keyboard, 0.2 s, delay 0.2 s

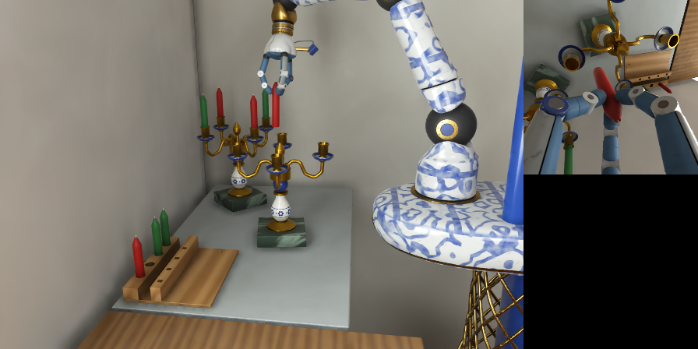R 35 185 1341, -13 96 -26, -67 -28 -69, 15, tips 0 -15 146, 14 7 146, -15 9 146. Base. Camera 1395, -1 30 95, 100 3 0

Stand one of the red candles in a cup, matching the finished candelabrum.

> d2 f1 w7 x15
